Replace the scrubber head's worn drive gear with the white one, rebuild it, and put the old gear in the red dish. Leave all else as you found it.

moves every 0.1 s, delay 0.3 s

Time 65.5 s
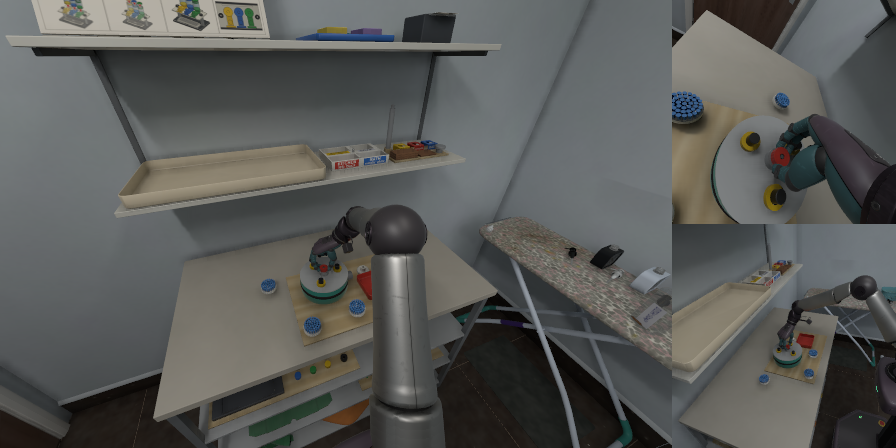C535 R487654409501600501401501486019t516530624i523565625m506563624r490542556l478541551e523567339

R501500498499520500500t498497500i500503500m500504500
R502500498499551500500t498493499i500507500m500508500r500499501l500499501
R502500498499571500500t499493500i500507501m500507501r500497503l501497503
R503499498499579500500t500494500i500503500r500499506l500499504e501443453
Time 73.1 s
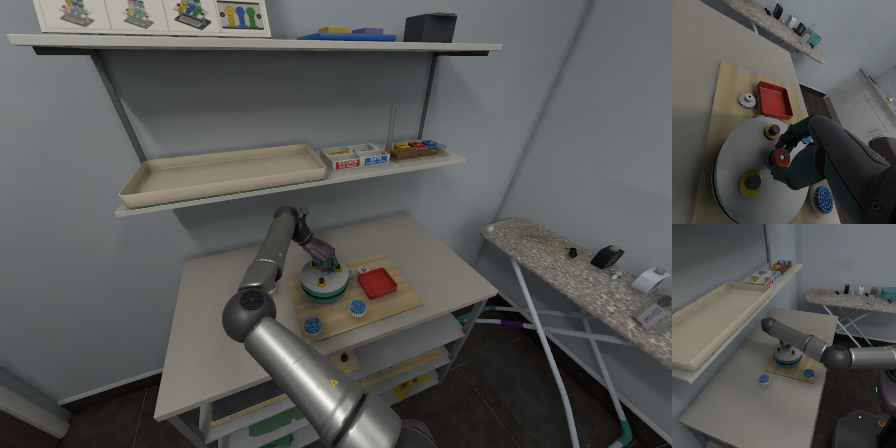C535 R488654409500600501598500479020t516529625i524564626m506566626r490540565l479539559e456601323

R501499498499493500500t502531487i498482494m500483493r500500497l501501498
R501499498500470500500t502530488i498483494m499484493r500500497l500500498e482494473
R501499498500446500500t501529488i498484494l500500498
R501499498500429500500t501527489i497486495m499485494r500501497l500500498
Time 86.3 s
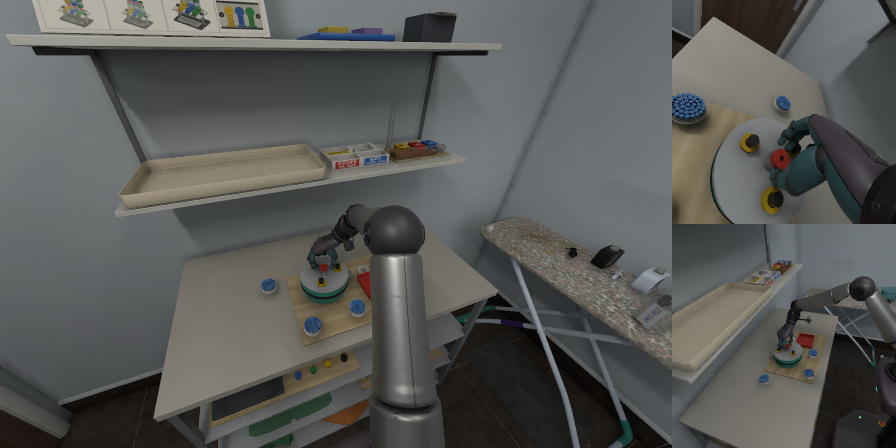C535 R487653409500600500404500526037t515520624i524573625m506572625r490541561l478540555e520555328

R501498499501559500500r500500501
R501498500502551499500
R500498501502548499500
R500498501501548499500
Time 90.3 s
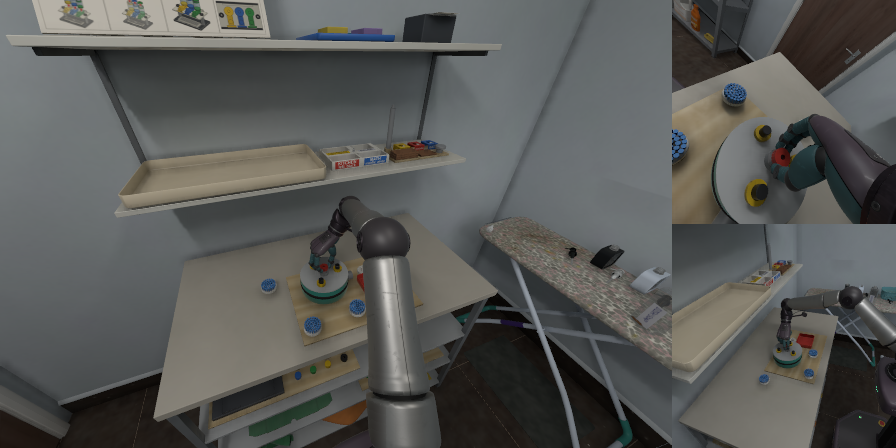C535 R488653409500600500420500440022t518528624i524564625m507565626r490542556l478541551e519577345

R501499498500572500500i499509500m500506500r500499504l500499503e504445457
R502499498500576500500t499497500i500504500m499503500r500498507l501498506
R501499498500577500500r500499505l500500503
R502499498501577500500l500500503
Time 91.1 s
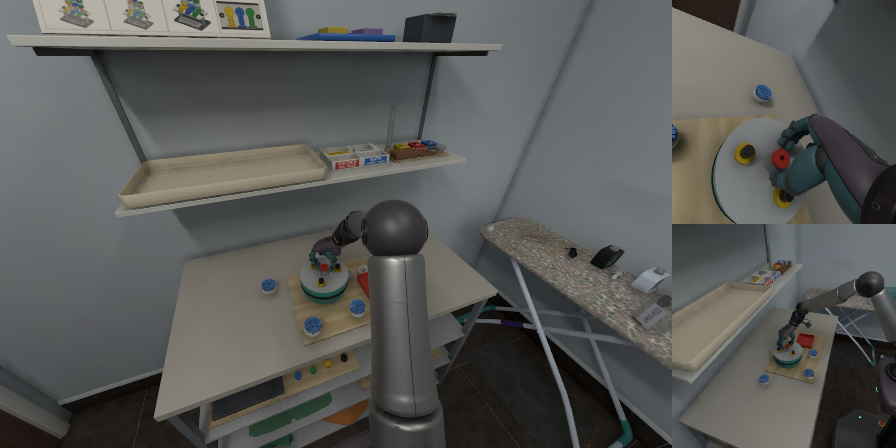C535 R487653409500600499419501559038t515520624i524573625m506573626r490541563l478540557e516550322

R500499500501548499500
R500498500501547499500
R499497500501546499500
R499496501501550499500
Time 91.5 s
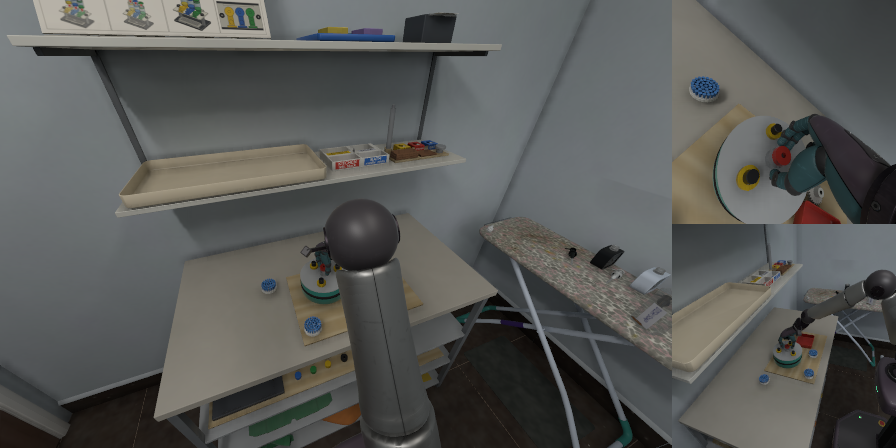C535 R488654409499600498473501596037t515521624i524573625m506573626r490540566l479539559e496548313

R499495501501555498500e398580474
R498495501501562498500
R497495501501568498500
R497496500501572498500
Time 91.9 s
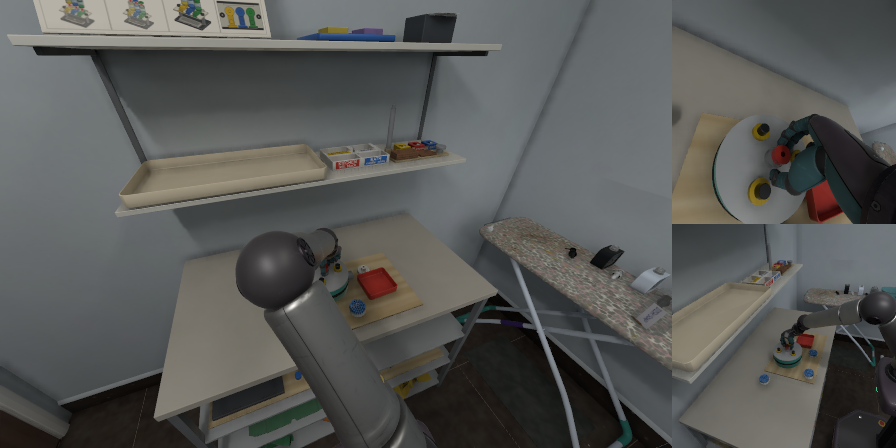C535 R488654409498600498526502597037t515521624i524573625m506573626r490541566l479540559e466563305

R499498500500575498500
R500499499500570497500t500508500i500493500m500491499
R501500498499551497500t500511500i500489500m500488499
R501500498499529498500t500505500i500495500m500495500
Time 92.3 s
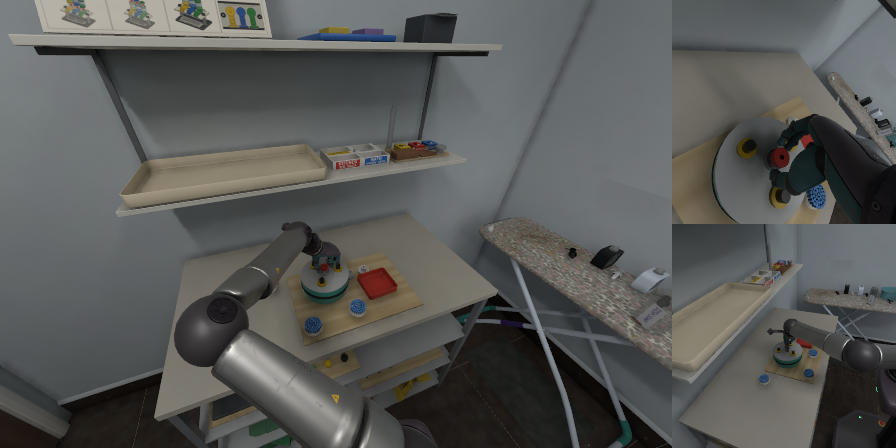C535 R488653410498600500590502545037t515521624i524573625m506573626r490541566l479540559e450590308

Rt501507498i499498499m500498499r500500499
Rt502518494i499495498m500494497r500500497l500500498
Rt502519494i499494498m500493497
R501499499500501500500t502518495i499492498m500491497r500500497l501500497
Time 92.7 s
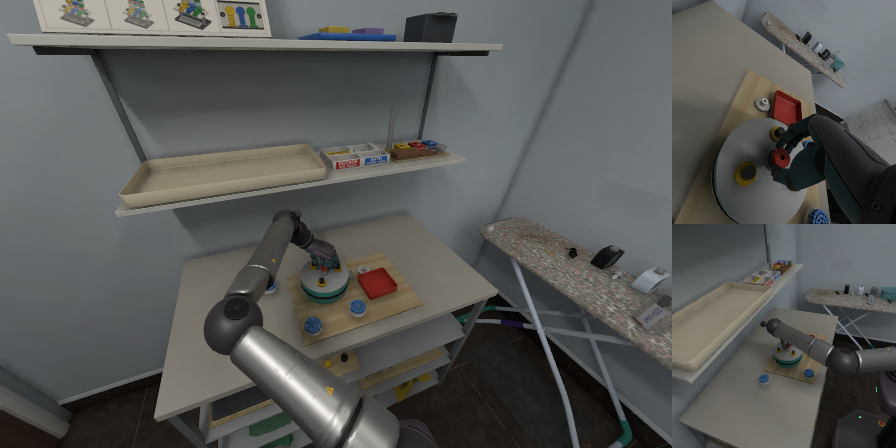C535 R488653409500600501600500502024t515527625i524566625m506566625r490541566l479540559e453598317

Ri499491498r500500497
Rl501501498
R501499499500499500500i499492498r500500497l500500498
R501499499500484500500l500500498e492498487
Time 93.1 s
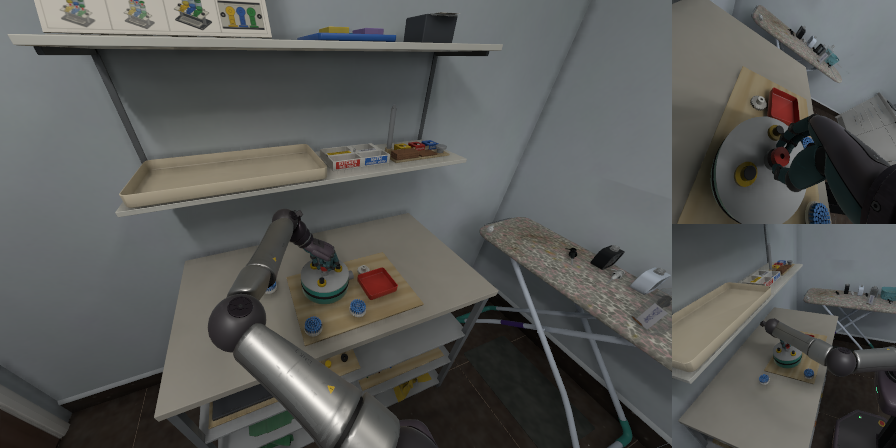C535 R488653409500600500600500500021t515529624i524566625m506565625r490540562l479540556e453598318

R501499499500462500500r500501497l500500498
R501499499500443501500
R501499499500433500500r500501498l500501498
R502499499500430500500t502520493i499491497m499491496e515434468
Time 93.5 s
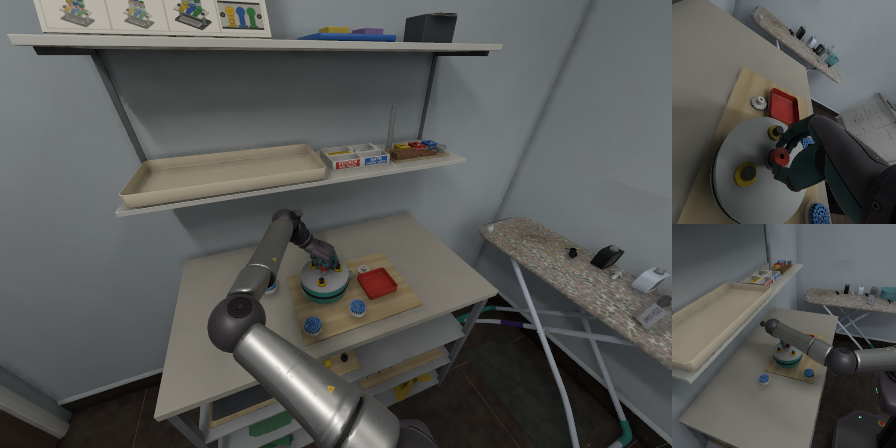C535 R488653409500600500600500508021t515529624i524565625m507565625r490540559l479540554e451597314

R502500499501430500500t503523492i498489497m499490496r499501499
R502500499501435500500t503526490i498488496m499488495r499501499l500501499
R502500499502440499500
R501500499502445499500m500490496r500501499
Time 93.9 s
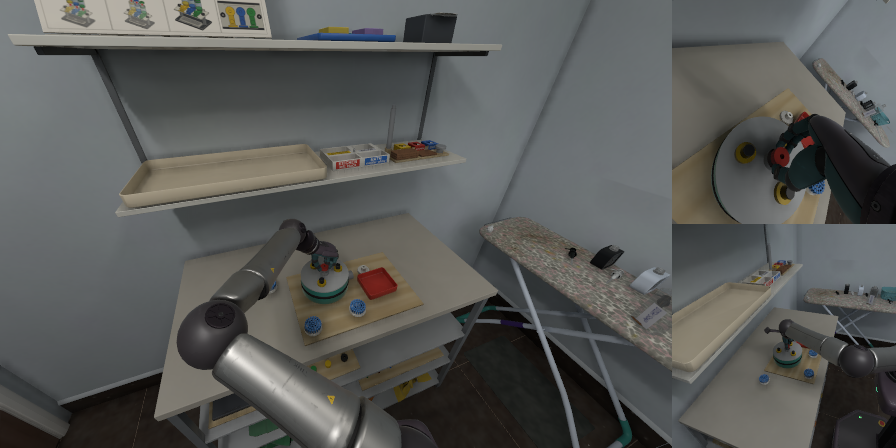C535 R488653409499600499570502572020t515529624i524565625m506564624r490541557l479541552e454578303

R500500499501448499500
R500499499501451500500
R500499499501452500500t500524491i499487496e590477527
R500498499501448501500
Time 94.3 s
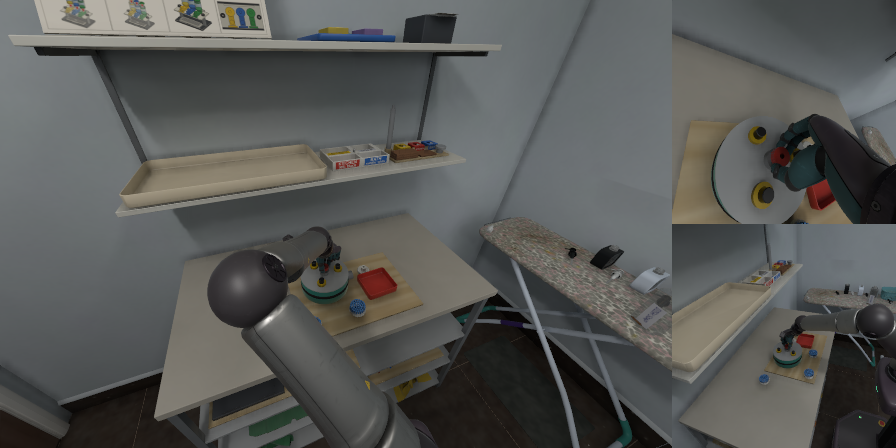C535 R488653409500600499510501599019t517530624i523566625m505563624r490542556l478542551e481553309

R500498500500441501500
R500498500500435502500
R500498500500431502500e545524541
R500498500500429502500t501516495i499492498m500493497
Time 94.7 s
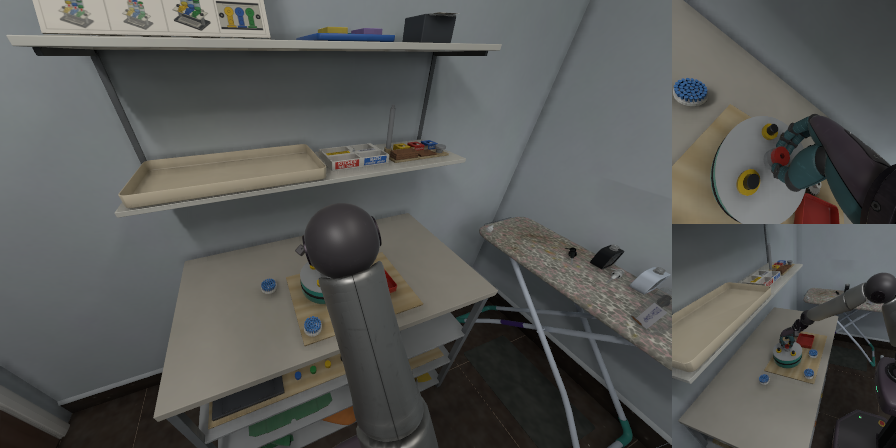C535 R488653409501600500457501590020t516530624i524566625m505564624r490543556l478542551e508548317

R500499499500428501500
R500497499500426501500t501520493i499491497m500492497
R501495499500425501500t501524492i498490497m500491497
R502495499499438501500t502527490i498489497m500490496
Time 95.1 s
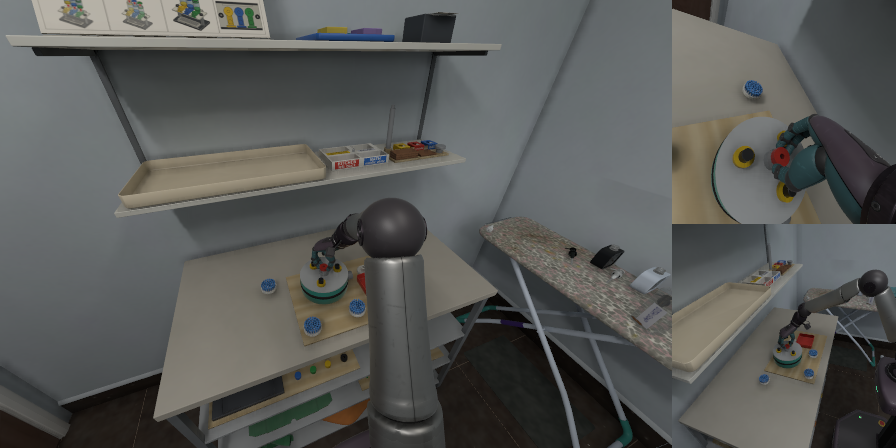C535 R487653409501600500407501536020t515529624i524565625m505564624r490543556l478542551e520556330

R502497499499461500500
hold
Rt502521493i499489497m500491496
Rt501516495i499491497m500493497
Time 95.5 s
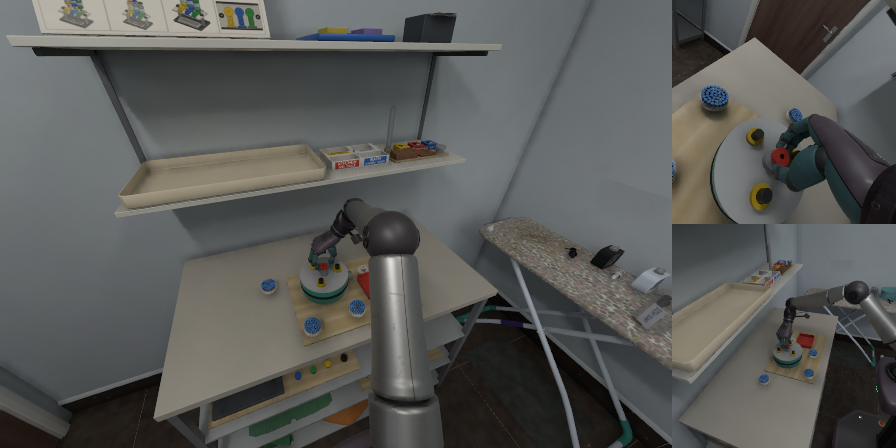C535 R487652409499600501408500461020t515530624i523565625m506564625r490543556l478542551e522571342

hold
hold
hold
R501490498
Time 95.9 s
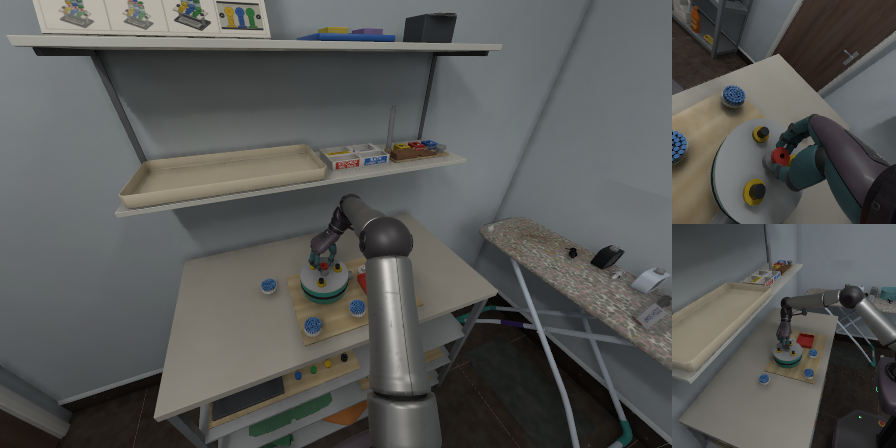C535 R488652409500600500412500452020t515530624i524565625m506564625r490543556l478542551e522572343

R501482496500501500500e497492494
R505480486500507500500
R509486472500513500500
R515495456500522500500
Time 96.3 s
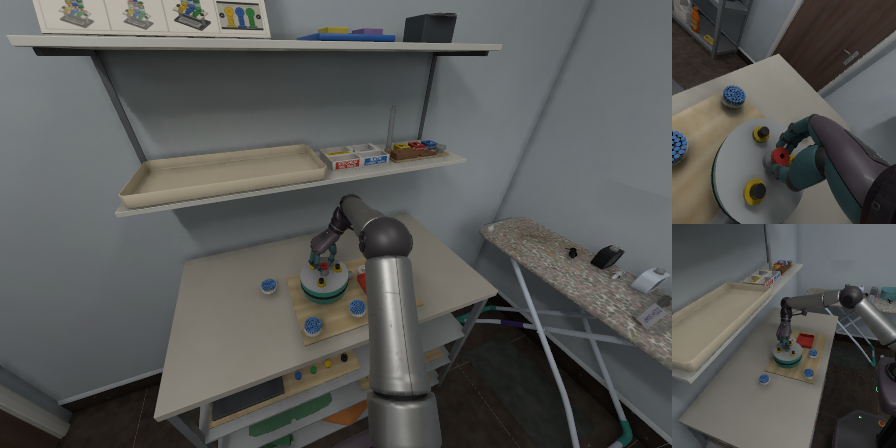C535 R488651409500600500412500452020t515530624i524565625m506564625r490543556l478542551e521571342

R519504442500529500500
R521512434500534500500
R522519432500536500500t502520493i498490497m500491496
R519533440500536500500t502522492i498489497m500490496
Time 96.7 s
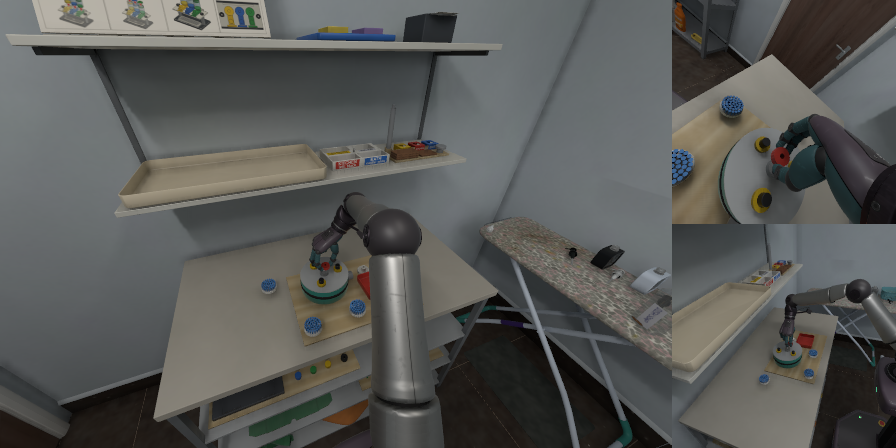C535 R491646400500600500406500467020t515530624i524565625m506564625r490543556l478542551e524557330

R516546450499536500500t503525491i498487496m500489495e505483473
R511556464499534500500
R509558474499530500500
R506551484500521499500m500489496
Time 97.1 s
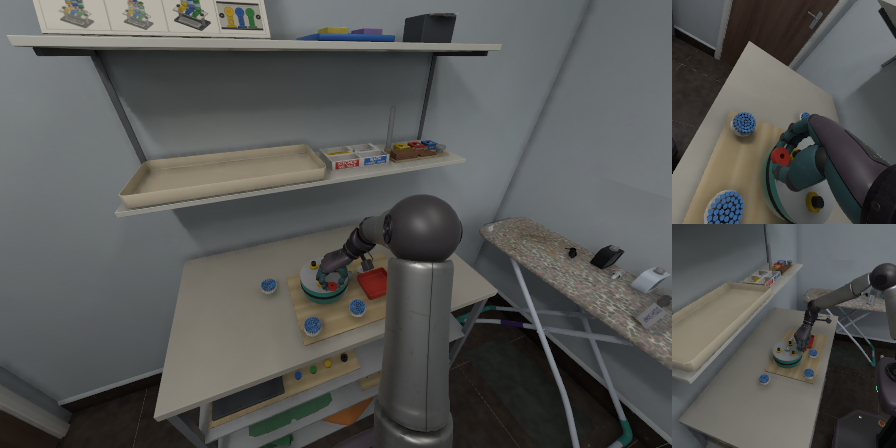C535 R497654381500600501400500506020t515530624i523566625m506564624r490543556l478542551e527545315

R504541491
R502527496
R501516498t501516495i499491498m500493497
Rt500506499i500497499m500497499
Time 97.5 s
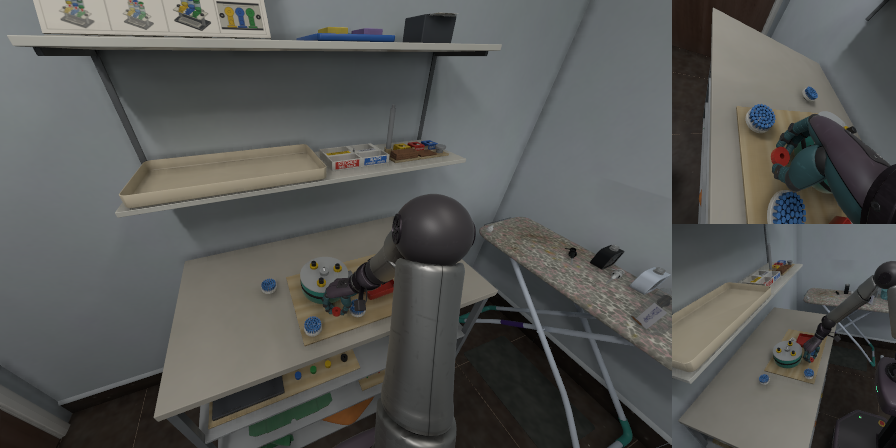C535 R499673372500600500407500537020t515530624i524565625m506564625r490543556l478542551e530547318

Rt500499500i500501500m500501500
R500500499t500497500i500503500m500503500
Rt500496500i500505500m500505500
Rt500493500i500508500m500507500r500500503l500498504
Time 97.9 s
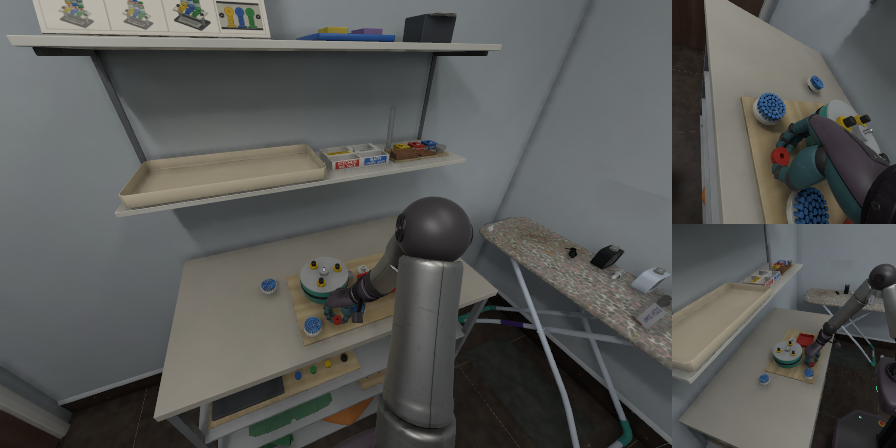C535 R499677372500600500408500538021t515529624i524566625m506565625r490543556l478542551e532550321

R500500499i500504500r500499504l500499503
Rr500498507l501498506
Rr500499504l500500503
Rr500501503l500500503
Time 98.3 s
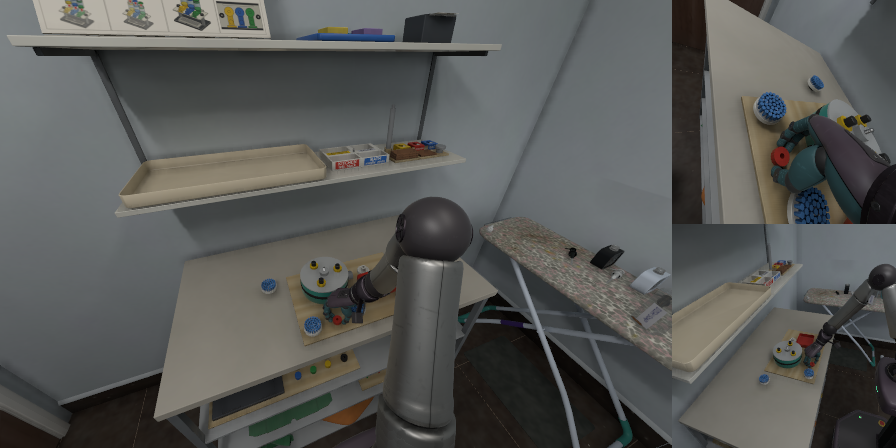C535 R499677372500600500407500538034t515523624i524573625m506571625r490542558l478541553e532550321

Rr500500502l500500502
Rr500500502
hold
Rr500499501l501500501
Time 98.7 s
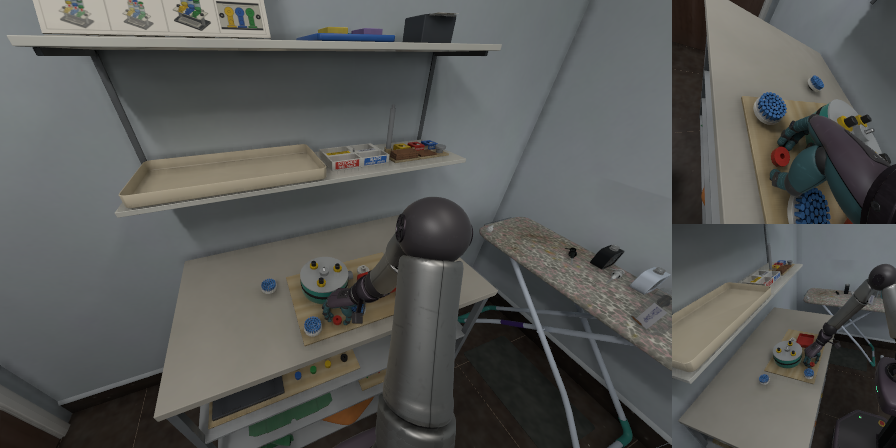C535 R499677372500600500407500538037t515521624i524573625m506573625r490541564l478540558e532550321

Rr500499501
Rr500499501
Rl500499501
R500499499r500500501
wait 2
R500490499t500498500i500502500m500502500
R500479499
R500461500500502500500
R499447503500505500500
R496441514500515500500
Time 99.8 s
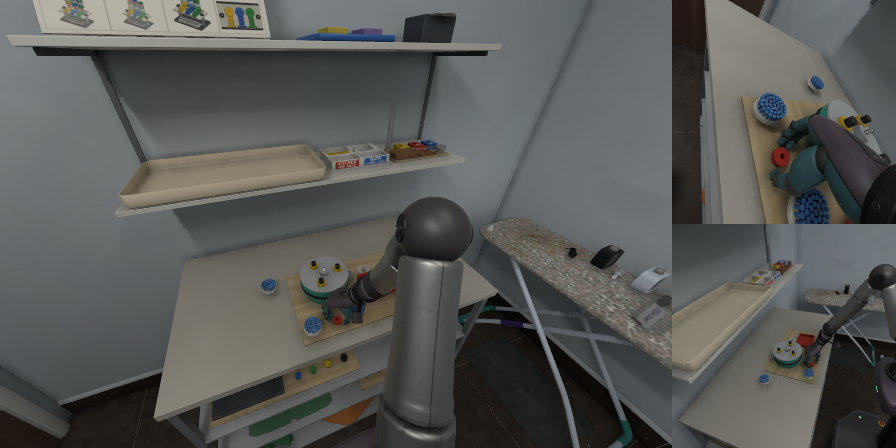C535 R499676372500600500408500538039t515520624i524574625m506574625r490540566l478539560e531548319

R491443526500526500500
R486453541500535500500
R482464552500539500500
R480477560500540501500
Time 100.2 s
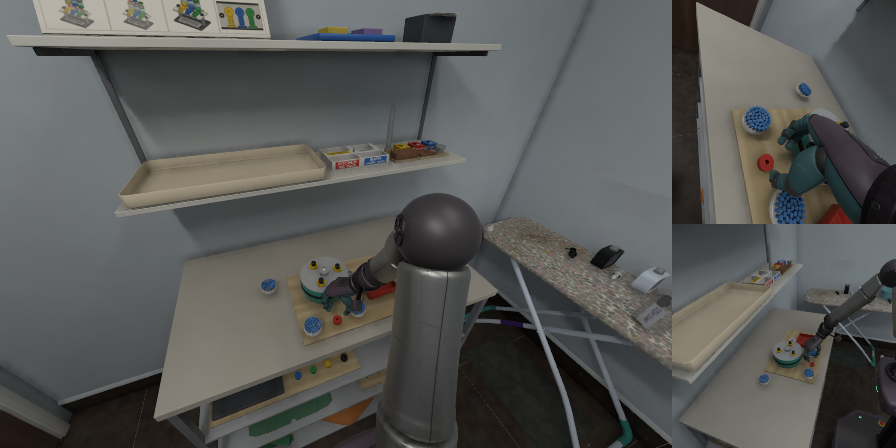C535 R498658376500600500413500550041t515519624i524575625m506575625r490540566l478539560e526541307

R480487562501539501500
R481494557501536500500
R483497549501531500500
R487498537501523500500
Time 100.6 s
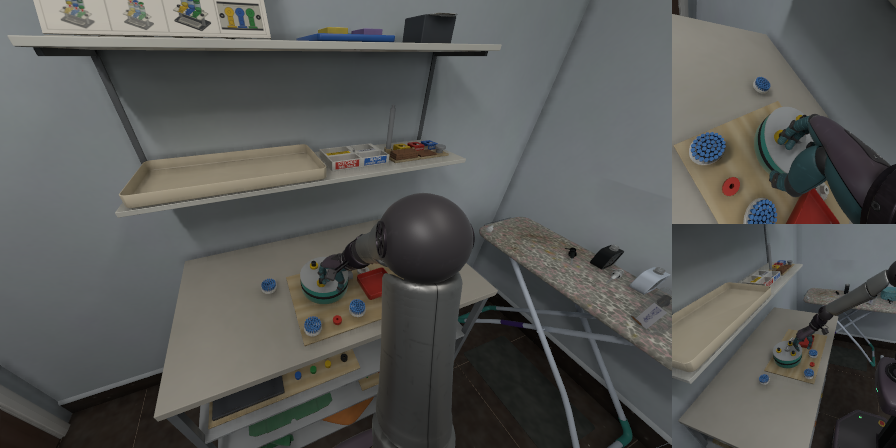C535 R493649391500600499438501578041t515519624i524575625m506575625r490540566l478539560e517540306

R492499525501516500500
R496499514
hold
hold
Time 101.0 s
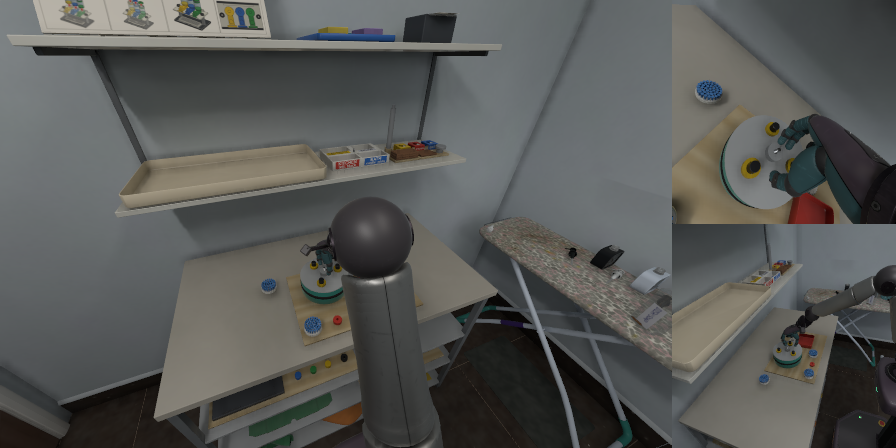C535 R488648406500600499466500594041t515519624i524575625m506575625r490540566l478539560e504545311

hold
R501500499
hold
hold
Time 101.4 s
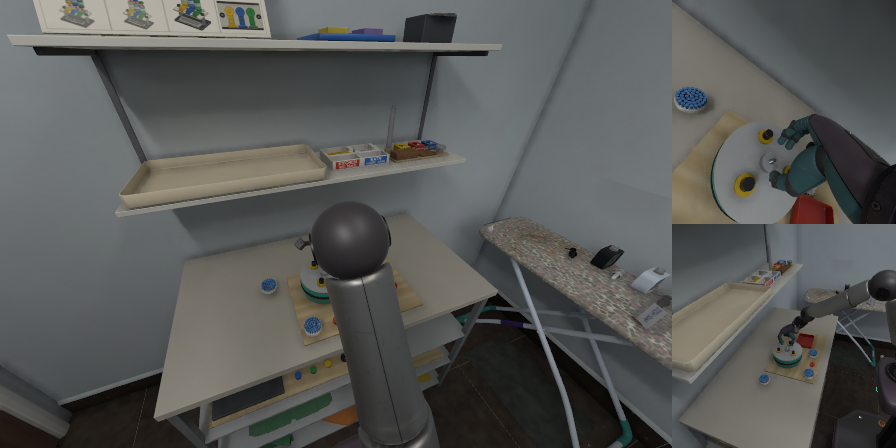C535 R487648409500600500471500596041t515519624i524575625m506575625r490540566l478539560e502546311

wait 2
R502508499500499500500
R502516499500498500500
R502523499e504507514
R502524499e504508514
R501519499e502507511
R501513499e503505508
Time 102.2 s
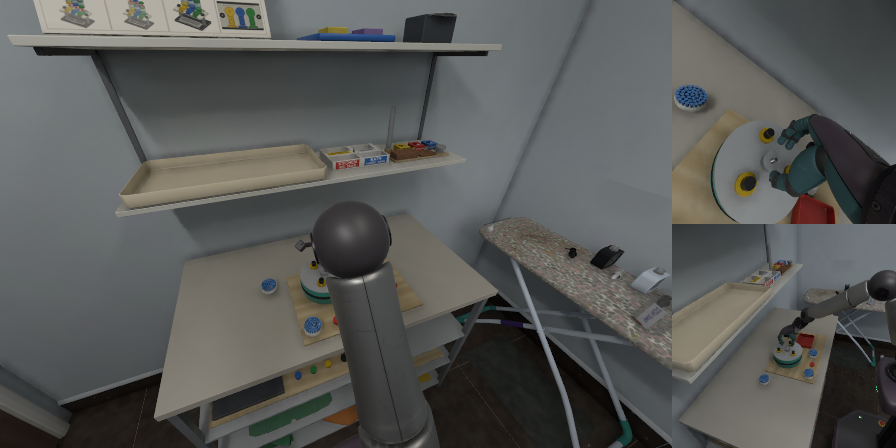C535 R488651409500600500470500595041t515519624i524575625m506575625r490540566l478539560e503547314

Re501502505
hold
hold
Rt500506500i500495500m500495500
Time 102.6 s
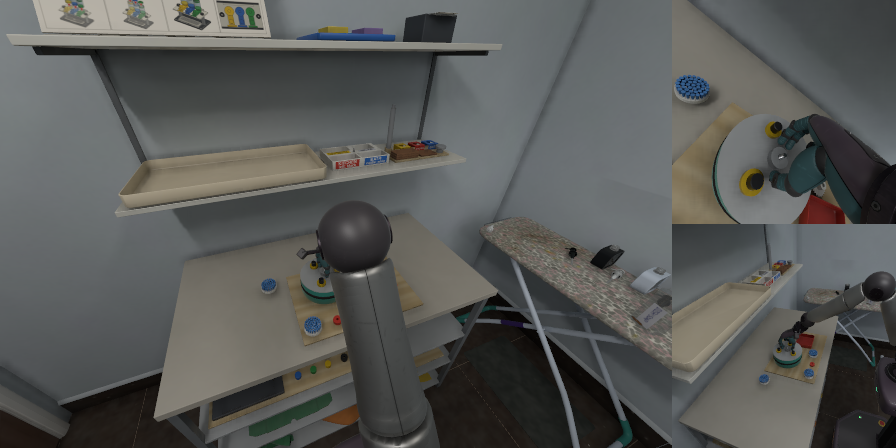C535 R488657409500600500470500595041t515519624i524575625m506575625r490540566l478539560e504548316

Rt500512500i500489500m500489500
R501500499i500489500m500489500
Rt501501500i499500500m500499500
Rt501511497i499498499m500498498r500500498l500501498
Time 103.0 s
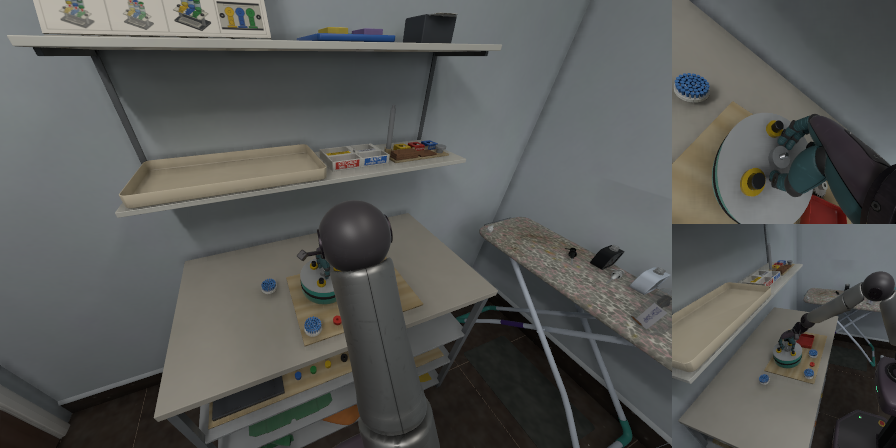C535 R488658409500600500470500595035t515522624i524572625m506572625r490540566l478539560e504549317

Rt502521493i498493497m500493496r500500497l501500497
Rt502524492i499489497m500490496r500500497l501501497
Rt502522493r500500497l501501497
Rt502523493i499487497m499488496r500500497
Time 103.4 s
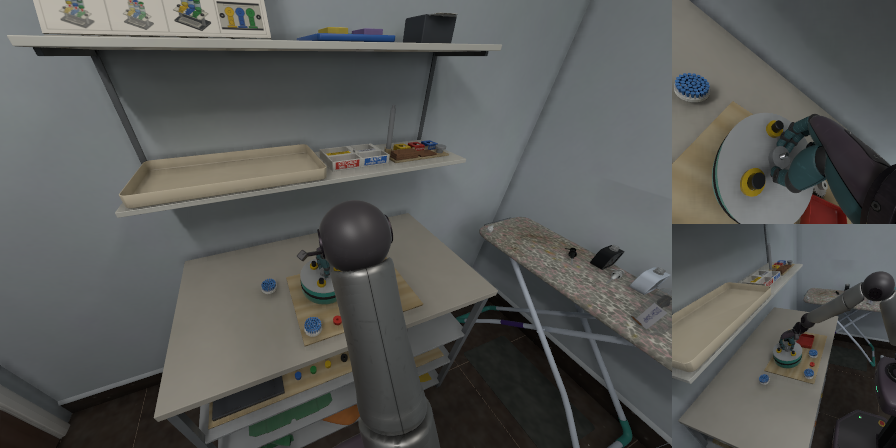C535 R488658409500600500470500595027t515527624i524569625m506569625r490540564l479539558e504549317

Rr500500497l500500498
Rr500500497l500500498
hold
Rr500501497l500501498
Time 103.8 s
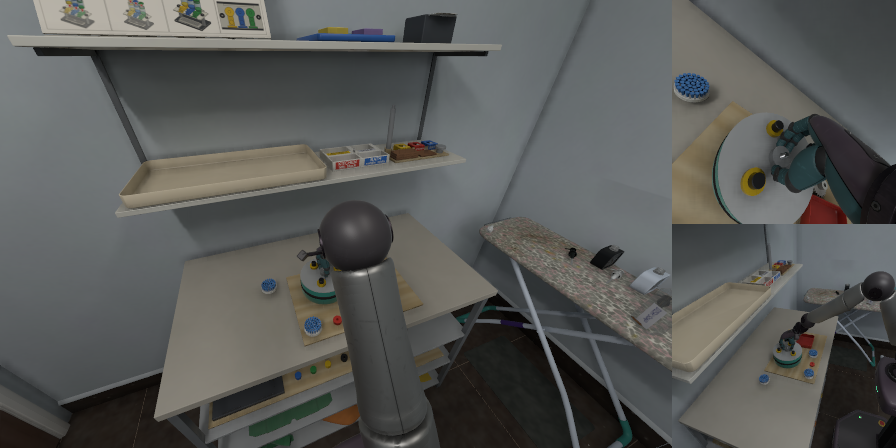C535 R488658409500600500470500595026t515527624i524568625m506568624r490540561l479540555e504549317

R500496499
R500489499
R500480499r499501499l500501498
R501471499t501520493i498490497m500491497
R501468499t501521493i498489497m501490497r500501499
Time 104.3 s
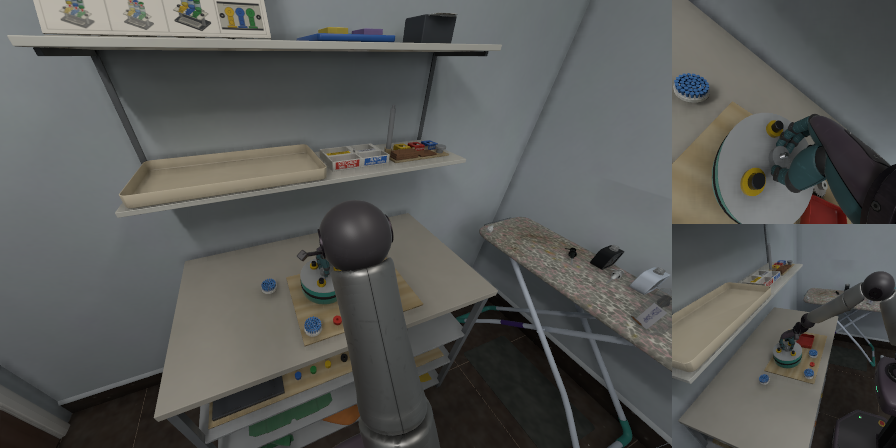C535 R488657409500600500470500595025t515527624i524567625m505567624r490541557l478541553e503548316

R501472499t501523492r500501499
R501481499m500489496
R501489500i498488497r500501499
R501495500
